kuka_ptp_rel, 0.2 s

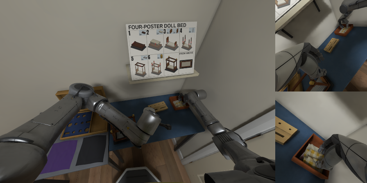R joints 20 36 -11 76 37 -56 -1, 676 -477 64, -2 -4 -100, 99 12 -3, 33, tips 15 26 134, 25 75 136, 7 75 135, -11 44 71. L joints 71 17 -96 129 27 -101 116, 415 -104 233, 0 0 -100, -98 20 0, 32, tips 15 -27 134, 25 -75 135, 7 -75 135, -11 -43 72. Torso joints 862. Base. Head -4 45. Camera 137 -8 783, 70 -5 -71, -7 -100 0

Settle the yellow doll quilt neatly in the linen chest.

R: PTP_REL {A1 0.53, A2 0.01, A3 -0.31, A4 -0.39, A5 0.27, A6 -1.03, A7 0.15}
R: GRIP(35.8)
R: SET_thumb({thumb_x -0.6, thumb_y -2.4, thumb_z 0.0})
R: SET_index({index_x 0.1, index_y 2.6, index_z 0.0})
R: SET_middle({middle_x 0.0, middle_y 2.0, middle_z 0.5})
L: GRIP(32.3)
